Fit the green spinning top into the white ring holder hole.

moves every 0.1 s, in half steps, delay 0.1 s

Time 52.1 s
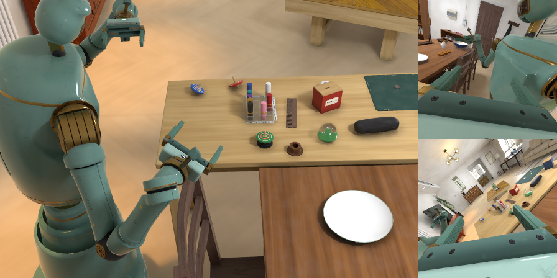C540 R482711499541507591581542460110e419766458 L417704611508506401400495492110e360750672

hold
B500501498
B500505491
B500509482
R498498501 B500514473
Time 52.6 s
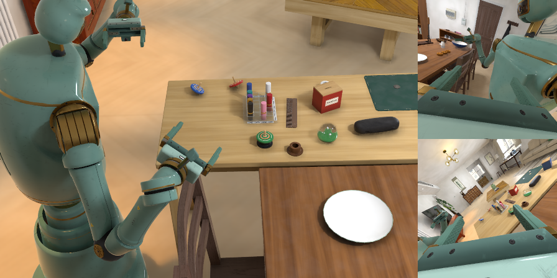C540 R480711498543507590580542458110e416766458 L418704611505506400400495495110e362750674

B501518465
B501523457
B501527449
B502530441
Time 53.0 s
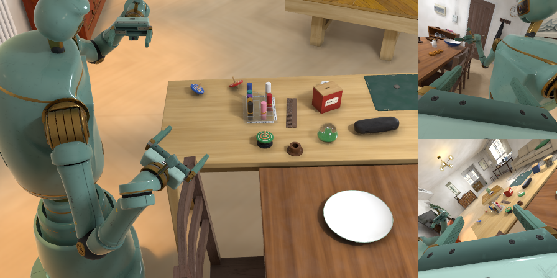C540 R470711492554507584574542448110e402766460 L423704612493506400400495507110e375750681

B502533435
B502536431
B502539425
B503541422
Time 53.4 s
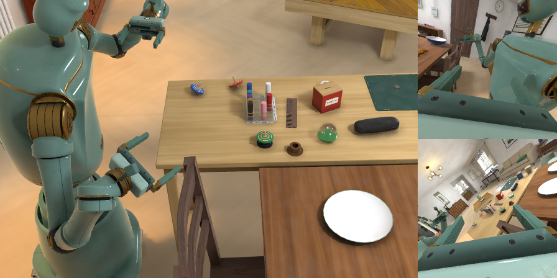C540 R452711484570507571562542434110e379766467 L430704612472506404404495527110e398750689

B503543419
B503543417
L498498501 B503544416
B503543418
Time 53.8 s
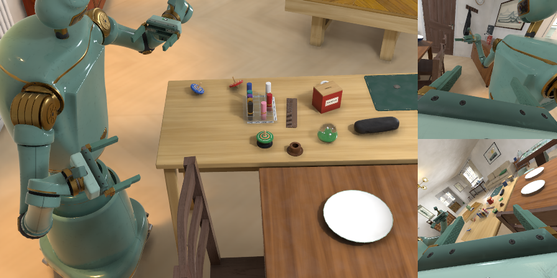C540 R430711481585507552544542421110e355766482 L440704610450506414414495550110e427750693

B503542419
B503541421
B503540423
B503538428
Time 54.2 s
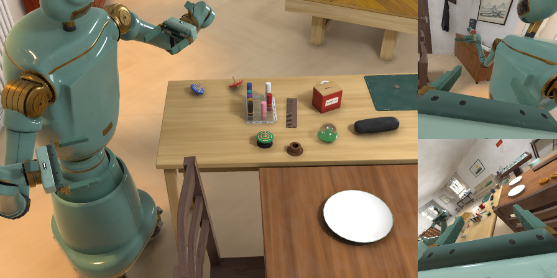C540 R408711483595507530524542413110e335766502 L448704606431506428428495569110e456750689

B502535434
B502531439
B502528446
B501525453
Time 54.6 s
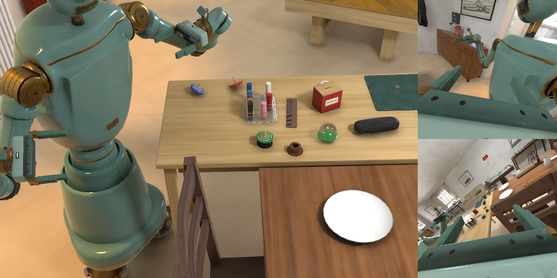C540 R392711488599507512508542410110e324766520 L454704601419506442442495581110e477750682

B500520462
B500515470
B500511479
L499500498 B500507488
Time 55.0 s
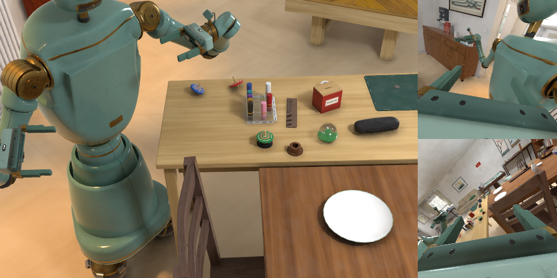C540 R384711492600507503499542409110e319766530 L456704599414506450450495586110e486750677

hold
hold
hold
hold
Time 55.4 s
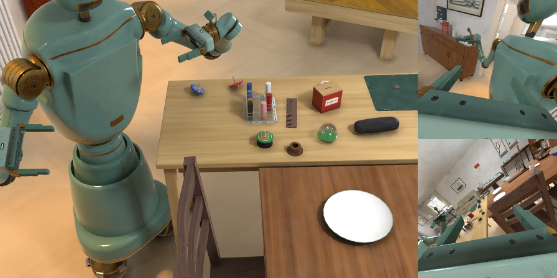C540 R383711492600507502499542409110e319766531 L456704599413506451450495587110e487750676

hold
L518512495503496498495
L540526489508490497489
L554536487514482496500
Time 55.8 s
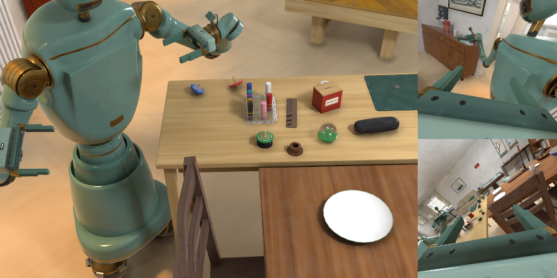C540 R383711492600507502499542409110e319766531 L460707598415508448447493585099e487749678

L554538485519474493495
L552536486522468493500
L550534485522468493495
L551534487521468492500
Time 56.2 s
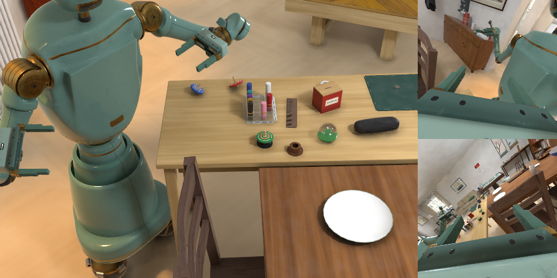C540 R383711492600507502499542409110e319766531 L472715594428521434430484570089e487745686

L551536487522470491494
L551536487523470492500
L551536487522468493495
L552534488521468492500
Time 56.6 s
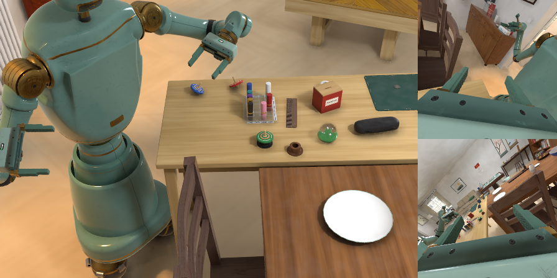C540 R383711492600507502499542409110e319766531 L483723591446536424416478549078e488739691

L550534489522468491495
L550536489523468492500e507480507
L550536489522470493494
L550536489521470492500
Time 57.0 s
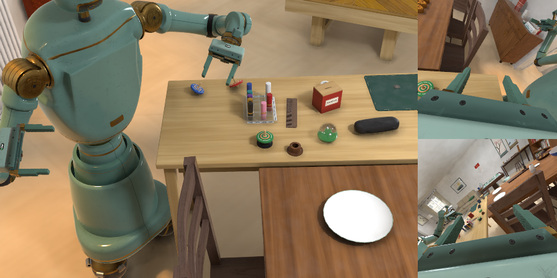C540 R383711492600507502499542409110e319766531 L494731589466552421406477525067e489735693

L550536492522468491495
L550536492523468492500
L550536492522468493495
L550538492521468492500
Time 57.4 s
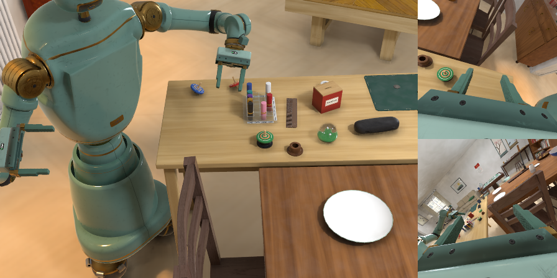C540 R383711492600507502499542409110e319766531 L505739587487566426402480499057e492731692

L548538493522470491494
L546538494523470492500
L545538493522468493495
L545538493521468492500
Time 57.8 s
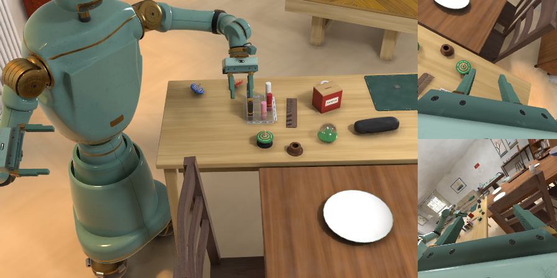C540 R383711492600507502499542409110e319766531 L515748585507578437404488474046e496730686

L545540493522470491500
L546546490522472493500
L547554489519474493500
L537554488511484495500
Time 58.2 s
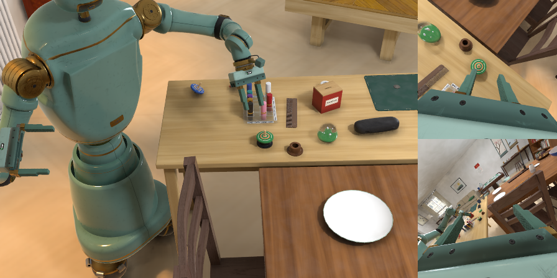C540 R383711492600507502499542409110e319766531 L525758583523585453411498454046e499732677

L523546488
L509526492
L502508496
hold
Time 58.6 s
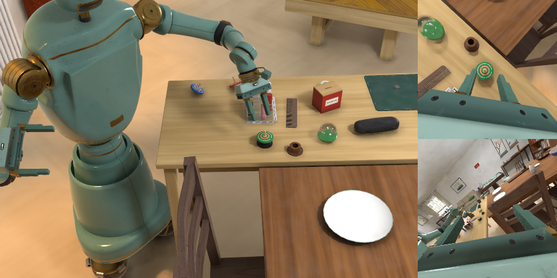C540 R383711492600507502499542409110e319766531 L529764581525586455413500451046e498734675

L498500501
L500502500
L503514498
L507530496
L509542492502498499500
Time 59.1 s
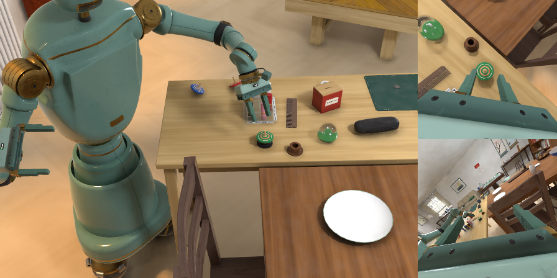C540 R383711492600507502499542409110e319766531 L529766581525586455413500451046e498736674

L510548489
L508542486
L507536488
L505528492
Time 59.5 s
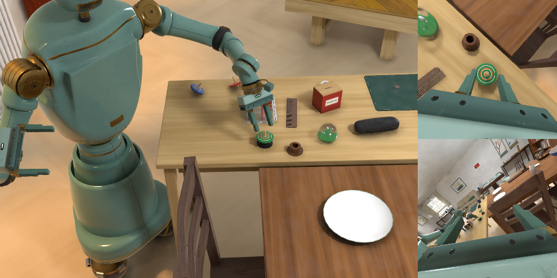C540 R383711492600507502499542409110e319766531 L531776578525586456413500451046e496740671

L503520493
hold
hold
hold
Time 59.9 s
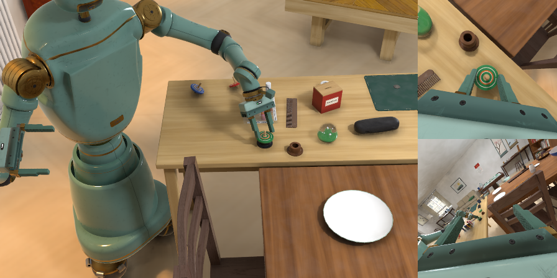C540 R383711492600507502499542409110e319766531 L532780577525586456413501451046e496741670

L501500502500500500460
L500500500500500500460
L500498500500500500460
L498498501500500500487
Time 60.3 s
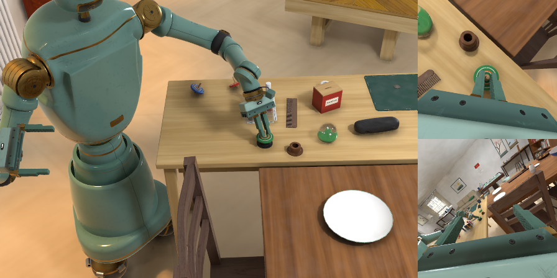C540 R383711492600507502499542409110e319766531 L532780577525586456413500451006e496741670

hold
hold
L500498500
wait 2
L500480500
L500458500
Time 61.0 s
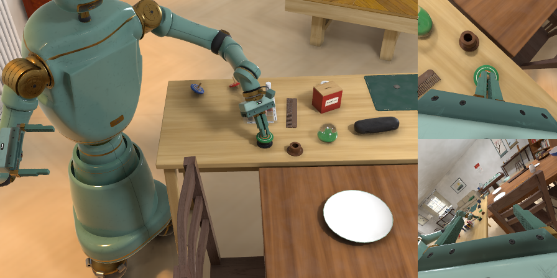C540 R383711492600507502499542409110e319766531 L532779577525586456413500451006e496741670

L501434502500496500500e512478497
L503418505500490500500e517470496
L516416525500482500500e522450512
L531428549500474500500e518446529
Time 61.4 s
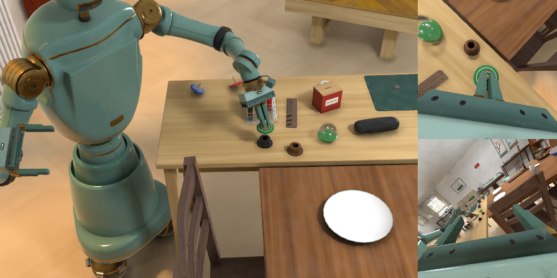C540 R383711492600507502499542409110e319766531 L533764578528586457416501446006e500733670

L548452572498468501500
L556478585499468503500
L562494591500468500500
L562498593502466499500
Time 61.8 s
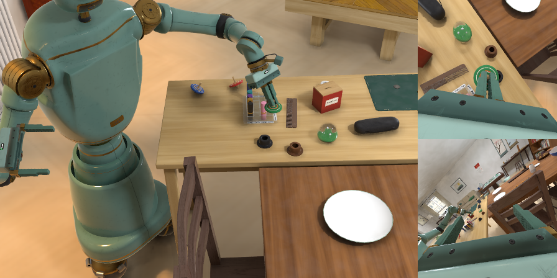C540 R383711492600507502499542409110e319766531 L543756594536586464430499429006e499726681

L562500593502466499500
L561500592500468500500
L561500592500468500500
L559500593500468500500
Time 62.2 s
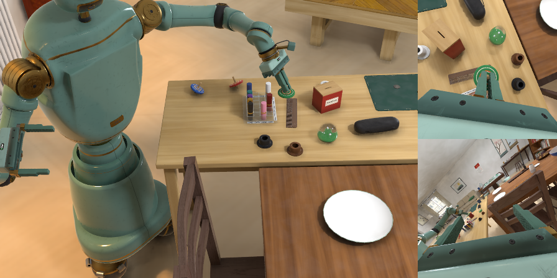C540 R383711492600507502499542409110e319766531 L557756614544586474449499414006e496721691

L559502593502468499500
L559506593502466499500
L558512591500466500500
L558520591500468500500
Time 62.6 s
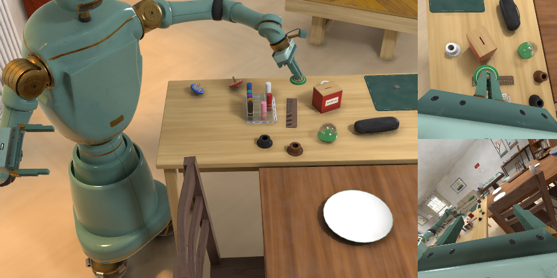C540 R383711492600507502499542409110e319766531 L570757634549586485472500404006e494717695

L554528584501472497500
L546536573501478497500
L536536557502486499500
L525530539
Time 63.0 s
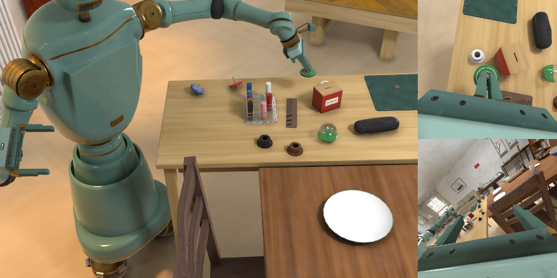C540 R383711492600507502499542409110e319766531 L581764651551586495491499400006e494718696

L512516519
L503504505
hold
hold
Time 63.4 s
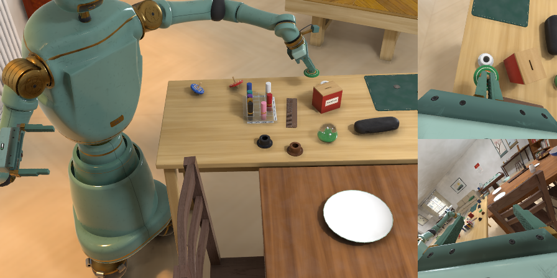C540 R383711492600507502499542409110e319766531 L583767654551586496492500400006e494719696

hold
L514502500
L532504501
L545508500
L550510501
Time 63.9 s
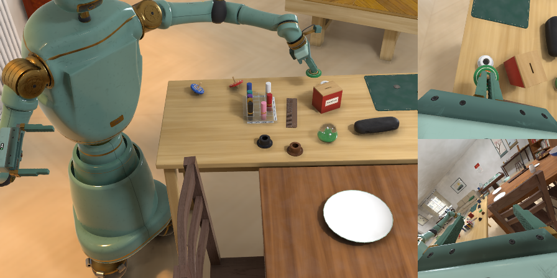C540 R383711492600507502499542409110e319766531 L588768655550586495491500400006e496722690

L548516500
L543522501
L526530500
L512534500
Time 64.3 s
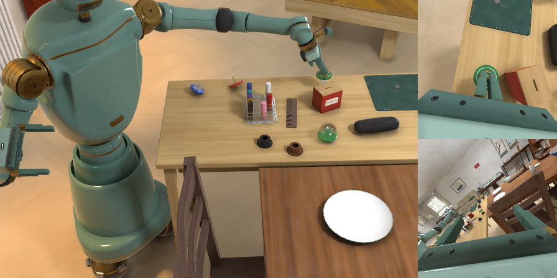C540 R383711492600507502499542409110e319766531 L597772655550586495491499400006e500726679

L501530502
L498526501
L498520501
L500514500
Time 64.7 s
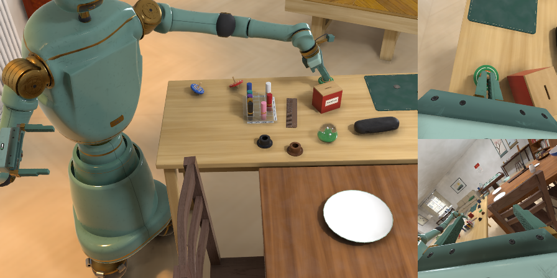C540 R383711492600507502499542409110e319766531 L598779655551586496491500400006e500728677

hold
hold
hold
L500502500500500500540
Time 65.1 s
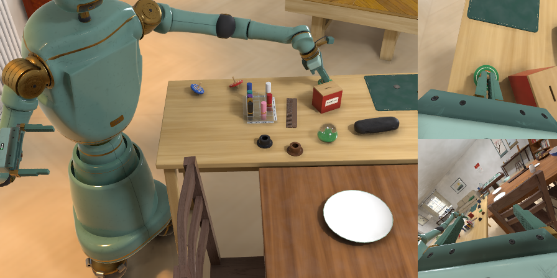C540 R383711492600507502499542409110e319766531 L598780655551586496491500400006e500728677

L500502500500500500540
L500500500500500500527
hold
hold
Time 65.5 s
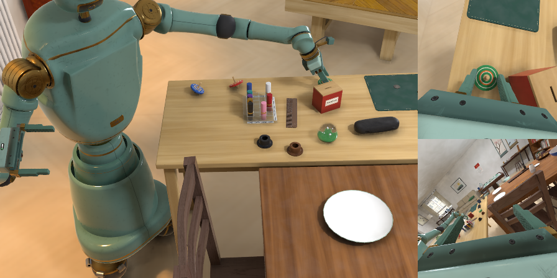C540 R383711492600507502499542409110e319766531 L598780654551586496491500400054e500728677

hold
L494488502
L487470501
L476448503
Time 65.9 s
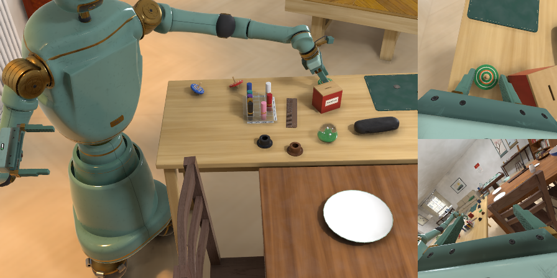C540 R383711492600507502499542409110e319766531 L597777655551586496491500400054e500727680

L464430504
L460422504
L457422504
L460432504
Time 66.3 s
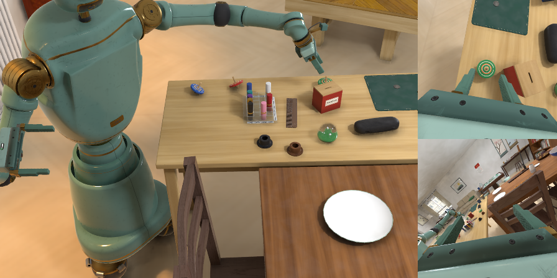C540 R383711492600507502499542409110e319766531 L589762655551586496492500400054e496719691

L467444504
L479464501
L491484501
hold
